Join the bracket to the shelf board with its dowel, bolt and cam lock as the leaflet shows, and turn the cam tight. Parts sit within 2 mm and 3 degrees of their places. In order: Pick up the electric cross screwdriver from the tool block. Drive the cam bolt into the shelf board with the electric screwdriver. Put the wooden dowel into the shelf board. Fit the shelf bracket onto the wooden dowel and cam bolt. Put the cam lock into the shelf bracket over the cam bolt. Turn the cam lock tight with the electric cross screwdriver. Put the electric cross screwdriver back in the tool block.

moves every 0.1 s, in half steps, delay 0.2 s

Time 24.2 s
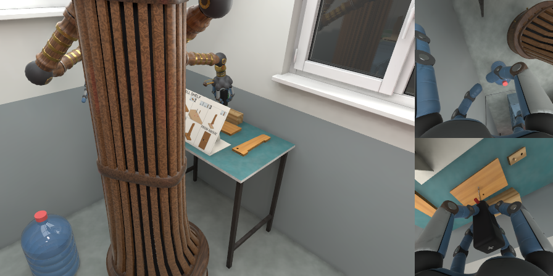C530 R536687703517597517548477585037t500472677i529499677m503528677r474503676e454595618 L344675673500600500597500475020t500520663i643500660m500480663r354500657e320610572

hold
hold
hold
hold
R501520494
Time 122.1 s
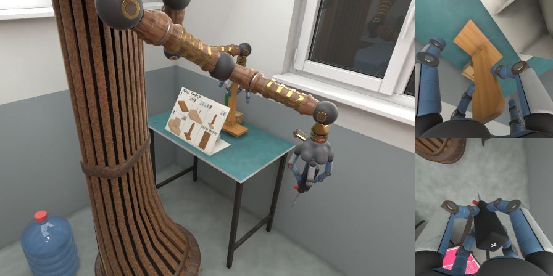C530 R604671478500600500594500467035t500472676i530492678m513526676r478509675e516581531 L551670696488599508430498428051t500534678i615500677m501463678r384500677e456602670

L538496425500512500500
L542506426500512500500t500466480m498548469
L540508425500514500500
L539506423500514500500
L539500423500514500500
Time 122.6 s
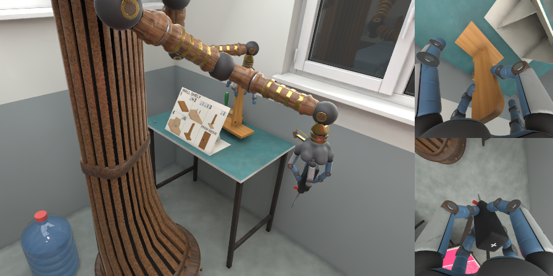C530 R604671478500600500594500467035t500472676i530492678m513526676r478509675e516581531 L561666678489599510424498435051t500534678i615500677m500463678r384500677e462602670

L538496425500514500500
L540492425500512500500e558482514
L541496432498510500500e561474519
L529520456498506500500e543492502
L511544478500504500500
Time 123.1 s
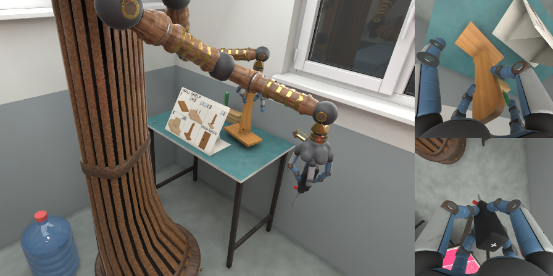C530 R604671478500600500594500467035t500472676i530492678m513526676r478509675e516581531 L573667658490599512416498446051t500534677i615500677m499463678r384500677e475603669

L500542492
L497524497
L496510499
L497500497
Lm502548468
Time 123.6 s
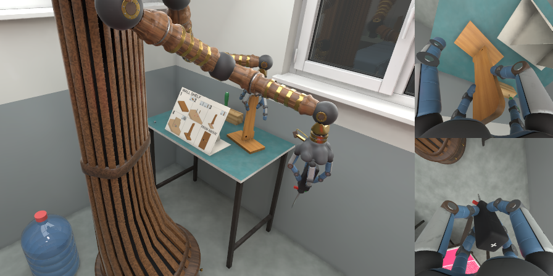C530 R604671478500600500594500467035t500472676i530492678m513526676r478509675e516581531 L576677653490599512415498448051t500534677i615500677m498463678r384500677e480604668

hold
L497500497t500474486m501538479
Lt500491496m500514495
Lt500501500m500500501
Lt500501500m500499500
Lt500502500m500499500
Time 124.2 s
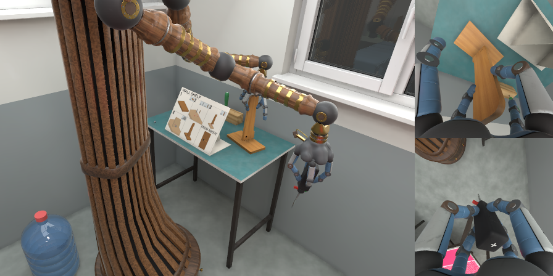C530 R604671478500600500594500467035t500472676i530492678m513526676r478509675e516581531 L576677653490599512415498448053t500535678i615500677m498462678r384500677e480604668

Lt500502500m500499499
Lt500506500i506500497m500496499r494500497
Lt500512500i518500491m501488499r484500491
Lt500515501i520500489m502484500r483500490
Lt500512501i519500488m502489501r484500490
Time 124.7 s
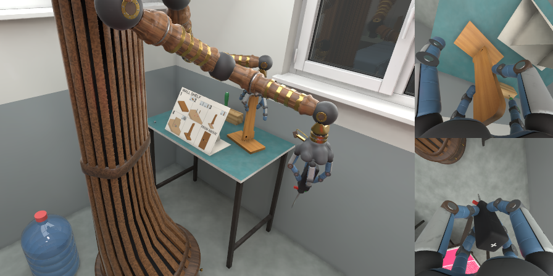C530 R604671478500600500594500467035t500472676i530492678m513526676r478509675e516581531 L576677653490599512415498448062t500540678i618500676m498458678r381500676e480604668

Li513500490r486500491
Rt501529482m490458470r536494473 L498498500i510500492r489500492
L498500500498500500500r492500493
L498504501497500497500i504500497r495500496
L497510503495500495500
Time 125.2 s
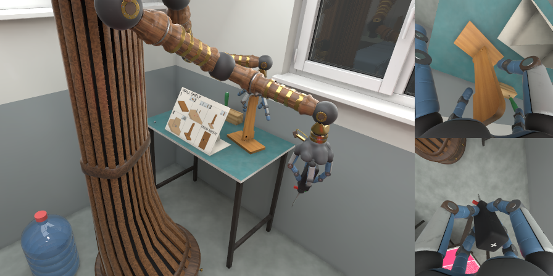C530 R604671478500600500594500467035t500472676i530492678m512526676r478509675e516581531 L576677653490599511415498448089t500554679i643500660m500445679r358500661e480604668

L497512505495500495500
L497514505493500494500
L497514503494500492500
L497514505494500492500i502500498
L497514505493500494500
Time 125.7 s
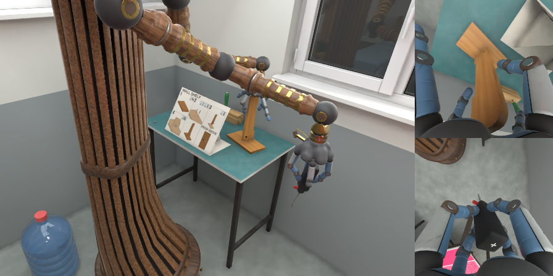C530 R604671478500600500594500467035t500472676i530492678m512526676r478509675e516581531 L576681654495600506415498448089t500554679i645500659m500445679r354500658e477605667

L497514503493500494500
L498516501495500495500
L498516501497500495500
L496514501499500498500
L496518499
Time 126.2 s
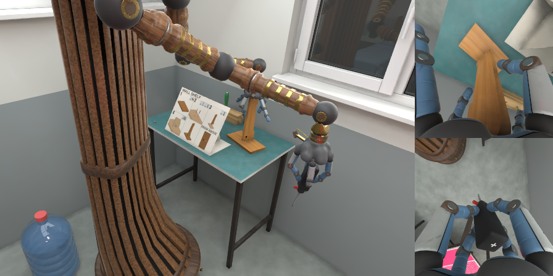C530 R604671478500600500594500467035t500472676i530492678m512526676r478509675e516581531 L576686656500600500415500448089t500554679i644500659m500445679r354500658e472607665

L496524499
L496526501
L496524501
hold
hold
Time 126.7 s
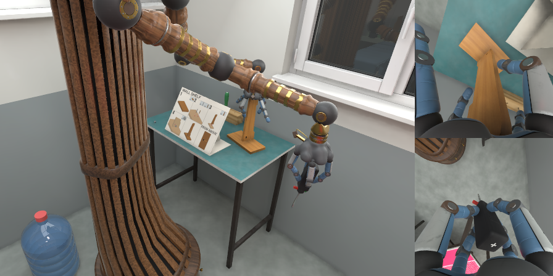C530 R604671477500600500594500467035t500472676i530492678m512526676r478509675e516581531 L576687656501600500414501448089t500554679i644500659m500445679r354500658e472608664

L494522499
L494526499
L494530499
L494532499
L494532499
L494532499
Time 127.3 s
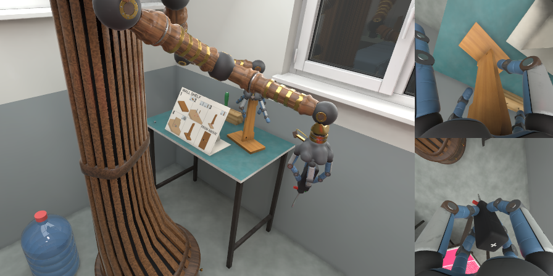C530 R604671477500600500594500467035t500472676i530492678m512526676r478509675e516581531 L576688656501600501414501448089t500554679i644500659m500445679r354500658e472608664

L496532499
L494534499
L494534499
hold
hold
L498498500
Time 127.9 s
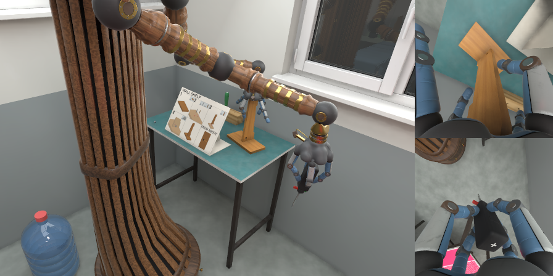C530 R604671477500600500594500467035t500472676i530492678m512526676r478509675e516581531 L577688656501600501414501448089t500554679i644500659m500445679r354500658e472608664

L494490499
L494468499
L493434496
L493414496
L495410497
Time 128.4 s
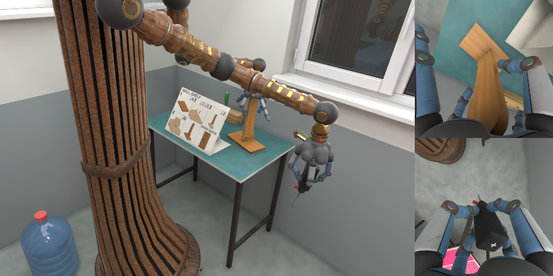C530 R605671478500600500594500467035t500472676i530492678m512526676r478509675e516581531 L577683656500600500415500448090t500554679i644500659m500445679r354500658e472608665

L499406498
L500404500
L498404501500498502500
L489412510500496502500
L471452534500490500500
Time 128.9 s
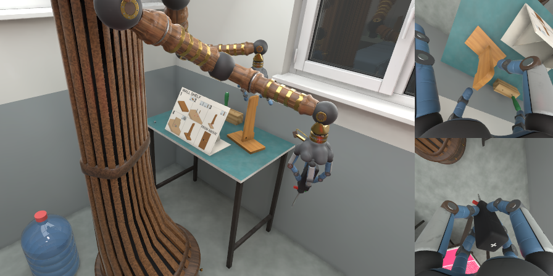C530 R604671478500600500594500467035t500472676i530492678m512526676r478509675e516581531 L576658656501600500415501448090t500554679i644500659m500445679r354500658e472602671

L452494565500484500500
L433512591498476501500
L424512605498470501500
L421504607500468500500
L425498601502470500500
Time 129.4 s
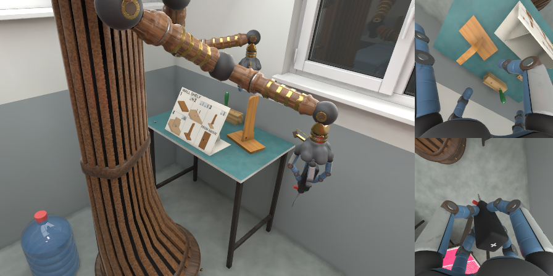C530 R604671478500600500594500467035t500472676i530492678m512526676r478509675e516581531 L565651673500600499424500435090t500554679i644500659m500445679r354500658e463599673

L437496586502476500500
L451496569502484500500
L466496547502492500500
L477498529502496500500
L487498511
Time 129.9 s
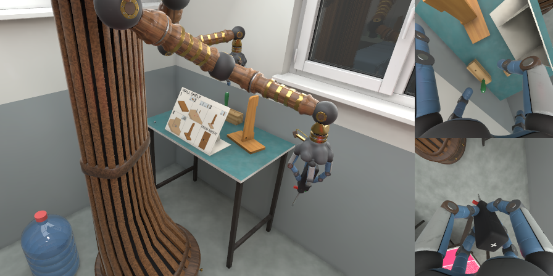C530 R604671478500600500594500467035t500472676i530492678m512526676r478509675e516581531 L548651697501600499440500420090t500554679i644500659m500445679r354500658e448597672

hold
hold
hold
B501499506
B503498516
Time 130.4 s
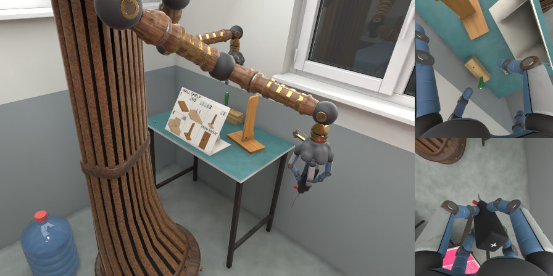C530 R604671478500600500594500467035t500472676i530492678m512526676r478509675e516581531 L546651700501600500441500419090t500554679i644500659m500445679r354500658e446597673

B506496527
B509494537
B511493547
B512492556
B514491563
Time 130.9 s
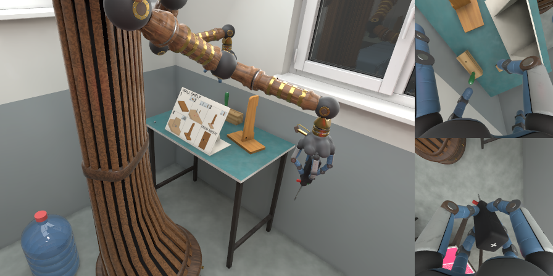C530 R611671492500600500597500476035t500472676i530492678m512526676r478509675e518581535 L532651707500600500449500414090t500554679i644500659m500445679r354500658e437596671

B515491569
B516491574
B517490576
B517489577
B517489576
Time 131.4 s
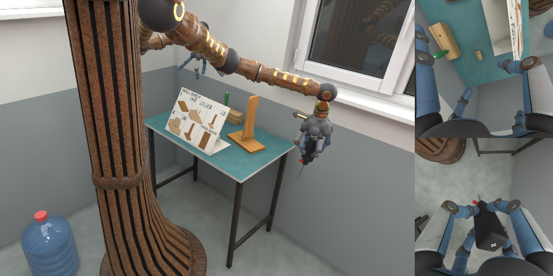C530 R624671533500600500600500502035t500472676i530492678m512526676r478509675e523581550 L492651721500600500473500404090t500554679i644500659m500445679r354500658e410596662

B517490574
B516491569
B514492563
B512492556
B510493548
